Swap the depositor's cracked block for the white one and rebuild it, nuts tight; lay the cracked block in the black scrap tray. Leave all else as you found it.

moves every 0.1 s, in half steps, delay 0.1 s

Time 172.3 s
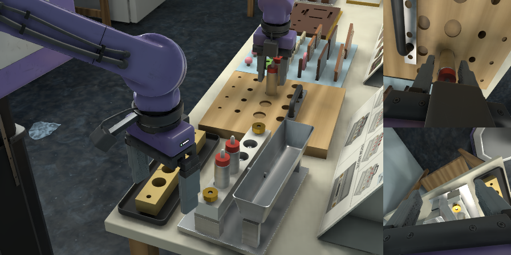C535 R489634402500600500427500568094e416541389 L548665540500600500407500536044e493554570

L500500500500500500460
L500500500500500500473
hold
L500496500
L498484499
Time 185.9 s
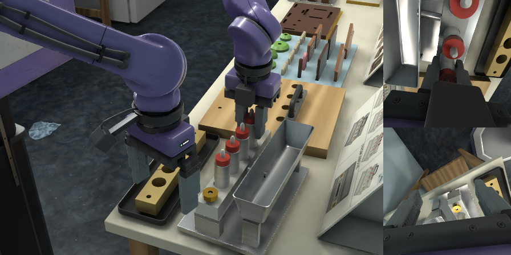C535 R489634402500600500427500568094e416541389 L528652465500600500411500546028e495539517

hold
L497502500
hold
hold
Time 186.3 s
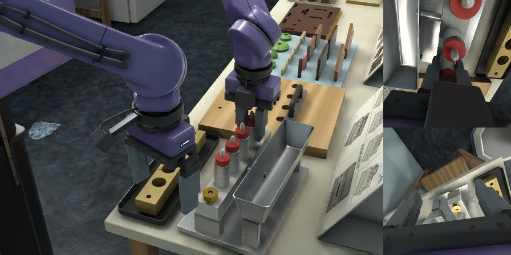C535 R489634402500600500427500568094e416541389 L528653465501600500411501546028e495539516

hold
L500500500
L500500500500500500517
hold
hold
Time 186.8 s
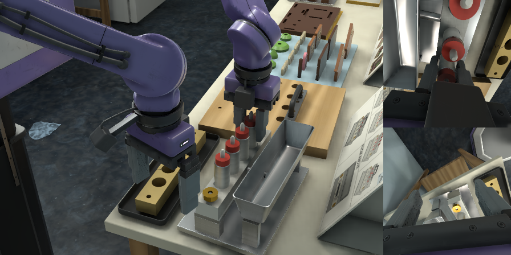C535 R489634402500600500427500568094e416541389 L528653465501600500411500546045e495539516

hold
L500494500
L500482500
L502462501
L502440504
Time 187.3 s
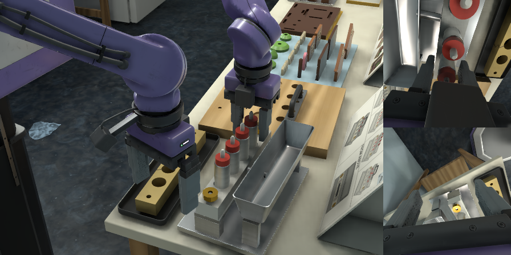C535 R489634402500600500427500568094e416541389 L528651465500600500411500546045e494538517

L511432519
L526442545500498500500e483474545
L542464573502496501500e494484553
L556488597502494501500e503498561
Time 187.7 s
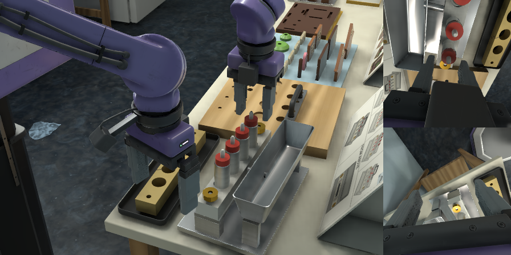C535 R489634402500600500427500568094e416541389 L531640471501600500411501545045e491534524

L563506608502494501492e512508563
L567520613500494500500e515516562
L566526610500494500500
L565530609500494500500
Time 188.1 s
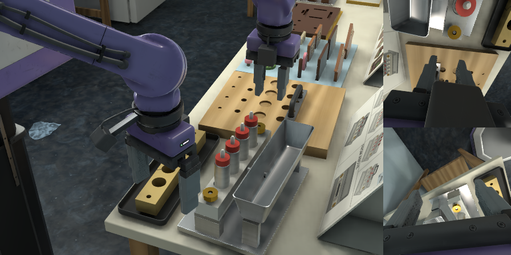C535 R489634402500600500427500568094e416541389 L542643490500600500409500542037e494536535

L563534608500494500500
L563540608500494500500
L562544606501494498500
L559548599501494498500
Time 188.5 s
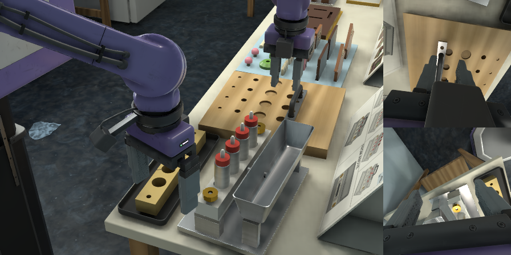C535 R489634402500600500427500568094e416541389 L553649508500600499408500539037e497542545

L551546585501494498500
L535540560
L520528536
L509514515
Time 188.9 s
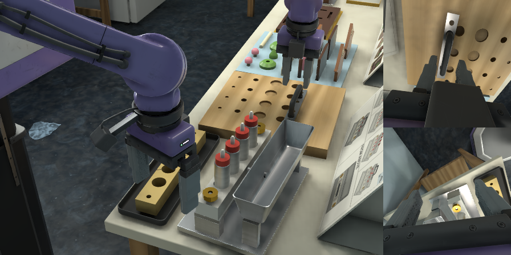C535 R489634402500600500427500568094e416541389 L560656520500600500407500536037e500549549

L504504505
hold
hold
hold
L498528499502502501500e511512486
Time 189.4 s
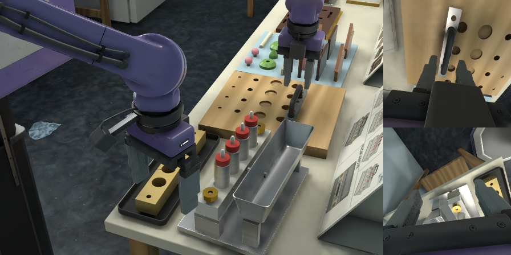C535 R489634402500600500427500568094e416541389 L560657521500600500407500536037e501549549

L500554497
L498562499
L501548498
L500526500
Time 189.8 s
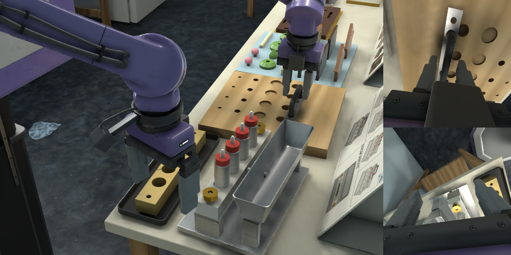C535 R489634402500600500427500568094e416541389 L560665520499600501407499537037e504554547

hold
hold
hold
hold
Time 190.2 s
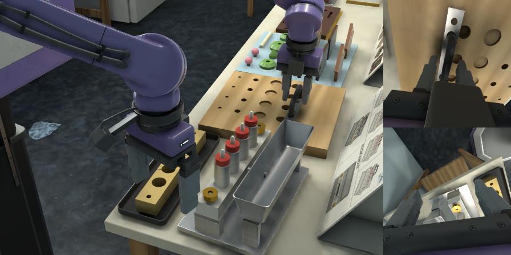C535 R489634402500600500427500568094e416541389 L560667521500600501407500537037e504555547

L501500498500500500464
hold
L500500500
hold
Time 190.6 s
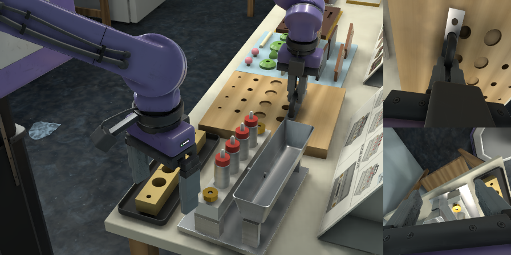C535 R489634402500600500427500568094e416541389 L560667520500600501407499537012e504555547

L500492500
L500476500
L495448494500502500500
L488414483
L477392464500504500500
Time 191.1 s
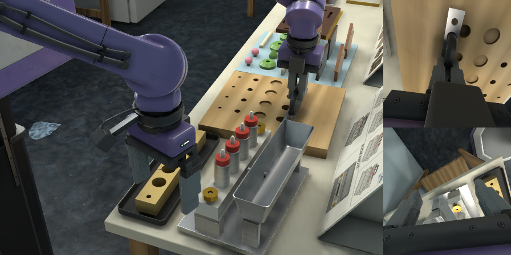C535 R490634402500600500427500568094e416541389 L560662520500600500407500537012e502551548

L467384444500504500500e456428488
L457392426500504500500
L449404409500504500500
L442418399500504500500
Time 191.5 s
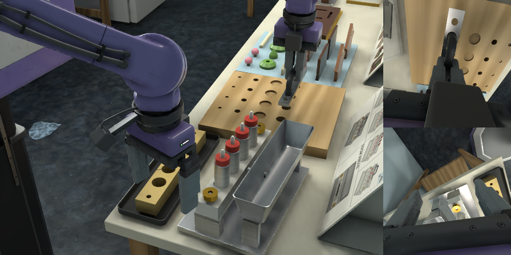C535 R489634402500600500427500568094e416541389 L554644511500600500408500539012e495539545

L437430392500504500500
L433440387500506500500
L431450383e475466445
L431458380499504502500e477472439
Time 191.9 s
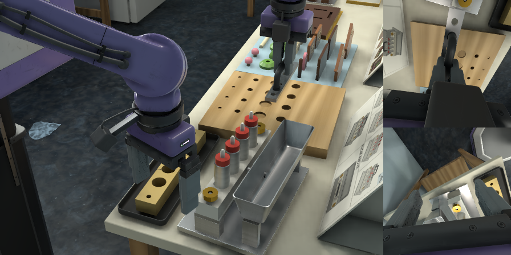C535 R489634402500600500427500568094e416541389 L544632493501600500409500542012e490532538

L429466379499504502500
L429474379499504502500
L429482379500506500500
L430492382
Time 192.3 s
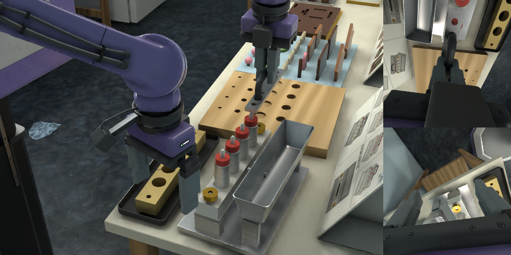C535 R489634402500600500427500568094e416541389 L533627472500600500410500544012e486529526

L431502383
L442512402
L458522430497502500500
L477522462
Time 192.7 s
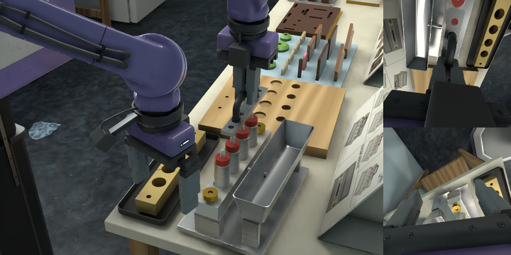C535 R489634402500600500427500568094e416541389 L522628454500600501411500545012e485530514

L491514483e499504482
L498504496
L500498500500500500500
hold
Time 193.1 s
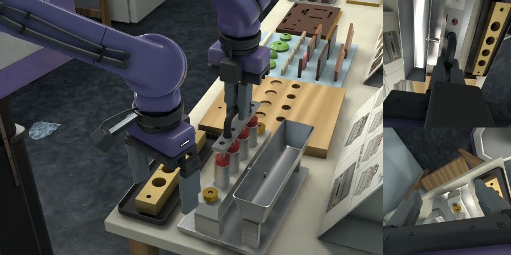C535 R489634402500600500427500568094e416541389 L520630450500600500411500546012e485531512

hold
L500500500
L499502502
L499506502
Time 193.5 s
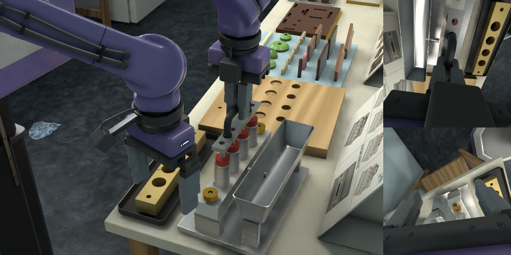C535 R489634402500600500427500568094e416541389 L520630450500600500411500546012e485531512

L497510500
L498512499
L498512499
L500512500
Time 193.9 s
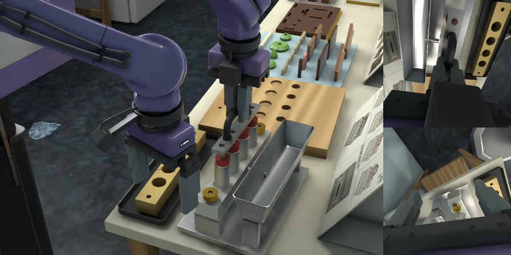C535 R489634402500600500427500568094e416541389 L520632450500600500411500546012e486531511

L499512502
L499514502
L499512502
L500512500
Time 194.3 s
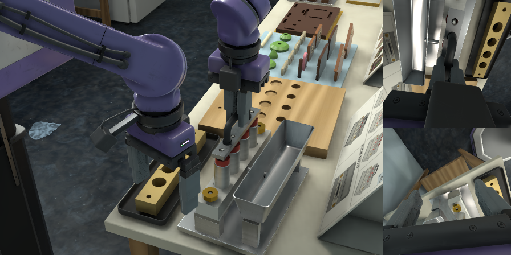C535 R489634402500600500427500568094e416541389 L520635450500600500411500546012e487532511

hold
hold
hold
hold
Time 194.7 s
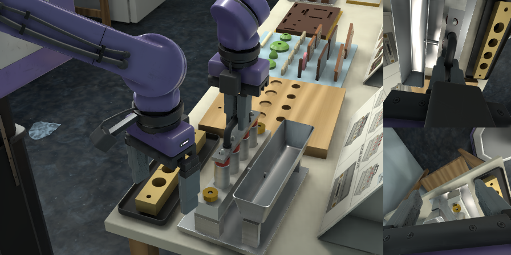C535 R489634402500600500427500568094e416541389 L520636450500600500411500546012e487533510

L500502500500500500524
hold
hold
hold
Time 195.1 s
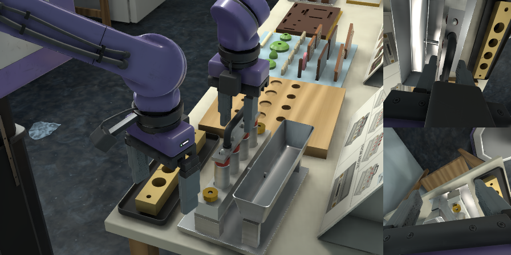C535 R489634402500600500427500568094e416541389 L520636450500600500411500546036e487533510

L497496500500500500540
L497488500500500500540
L499472502500500500528
L499450502
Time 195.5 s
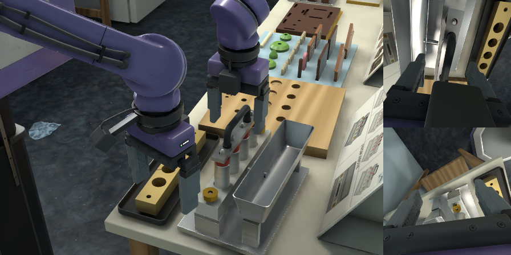C535 R489634402500600500427500568094e416541389 L520635450500600500411500546088e486532511

L495432506
L483428522
L470436542
L458450561
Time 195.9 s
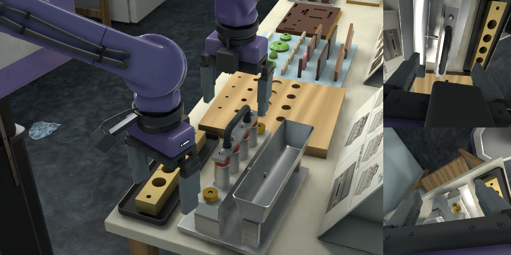C535 R489634402500600500427500568094e416541389 L518623453500600500411500546094e482527517

L454460566
L461472556e477478566
L472482539e489490550
L484492521e499498530
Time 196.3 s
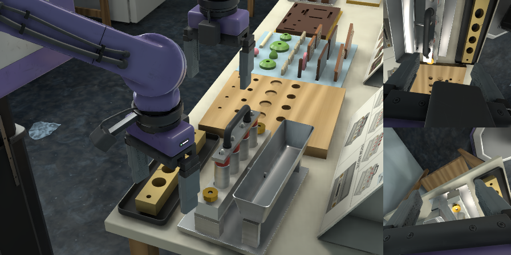C535 R489634402500600500427500568094e416541389 L511618463501600500411501546094e477522528

hold
hold
hold
hold
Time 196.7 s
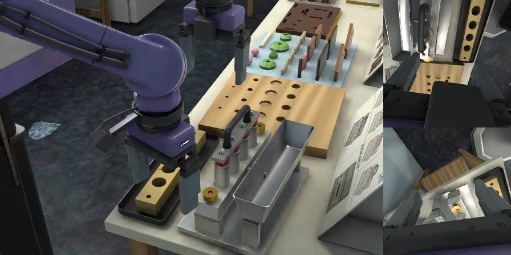C535 R489634402500600500427500568094e416541389 L510617464500600500411500546094e477522530

L500500500
hold
hold
hold
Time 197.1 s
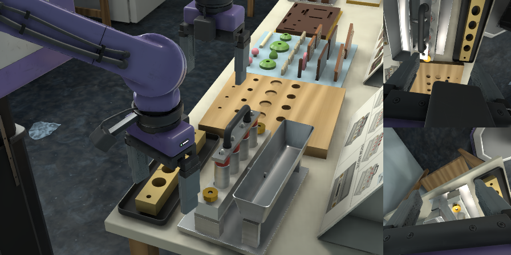C535 R489634402500600500427500568094e416541389 L510617464500600500411500546094e477522530

hold
hold
hold
hold
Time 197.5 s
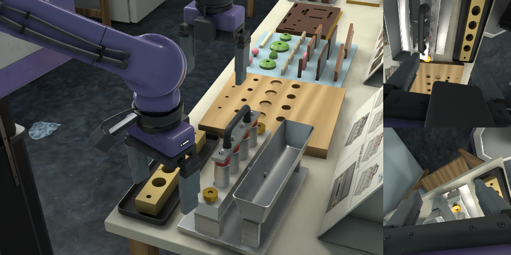C535 R489634402500600500427500568094e416541389 L510617464500600500411500546094e477522530

done
